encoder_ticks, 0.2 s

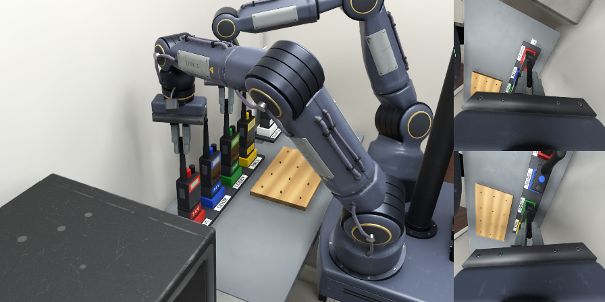R joints -43 37 -24 75 -4 78 91, 490 -37 251, 0 0 -100, 92 39 0, 10. L joints 10 27 32 83 -33 82 -45, 489 190 250, 0 0 -100, 95 31 0, 10. Torso joints 540. Base. Camera 17 915 763, 38 -77 -52, -89 -45 1
1560,2474,1780,2904,1998,2933,3084,10,2161,2355,2409,2993,1675,2985,1535,10,540,0,0,2048

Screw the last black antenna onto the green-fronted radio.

1514,2491,1696,2907,2052,2928,3342,0,2196,2363,2461,2999,1648,2991,1247,0,540,0,0,2048
